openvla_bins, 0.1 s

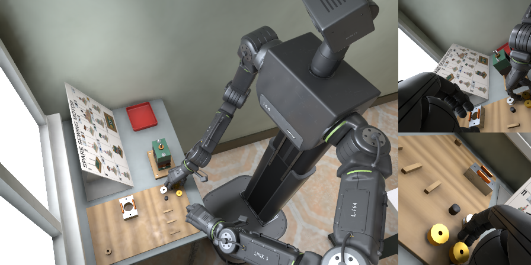R -96 225 1284, -8 55 83, -93 26 -26, 33, tips 12 17 104, 20 62 105, 5 62 105, -8 34 55, -18 33 50. L -10 270 980, -28 35 90, 67 74 -8, 19, tips 12 -24 104, 20 -55 105, 5 -55 105, -8 -34 56, -18 -33 50. Base. Camera 1220, 8 -55 -83

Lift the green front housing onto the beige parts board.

128 122 120 128 128 128 131 128 124 128 128 132 128 128 132 128 128 128 128 128 128 128 128 128 128 128 128 128 61 128 128 128 128 128 128 128 128 128 128 128 128 128 128 128 128 128 128
